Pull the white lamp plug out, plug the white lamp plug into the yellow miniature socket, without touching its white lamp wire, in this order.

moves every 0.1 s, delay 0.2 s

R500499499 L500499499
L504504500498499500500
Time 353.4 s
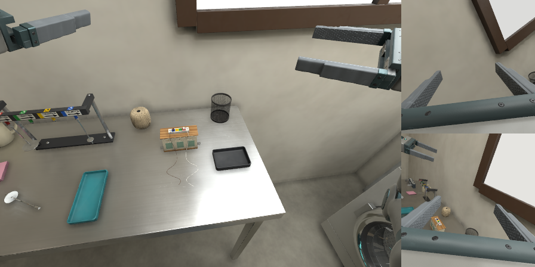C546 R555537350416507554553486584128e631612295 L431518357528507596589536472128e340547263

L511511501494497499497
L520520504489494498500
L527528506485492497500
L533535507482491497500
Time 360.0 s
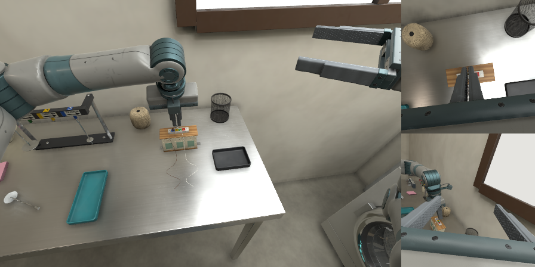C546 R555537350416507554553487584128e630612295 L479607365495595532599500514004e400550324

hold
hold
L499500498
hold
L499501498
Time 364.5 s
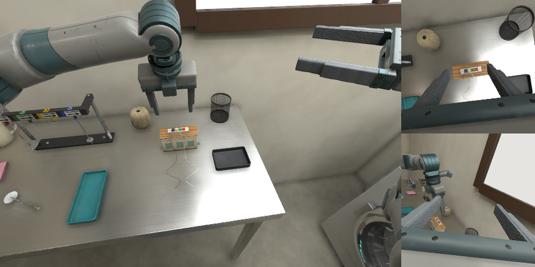C546 R555537350416507554553487584128e630612295 L479589361496594533599500514090e400540324

hold
hold
hold
hold
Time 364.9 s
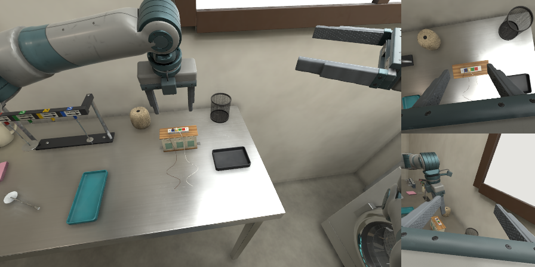C546 R555537350416507554553487584128e630612295 L479589361496594533599500514090e400540324

hold
hold
hold
hold
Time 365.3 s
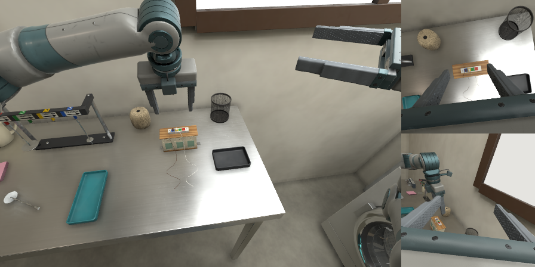C546 R555537350416507554553487584128e630612295 L479589361496594533599500514090e400540324

done
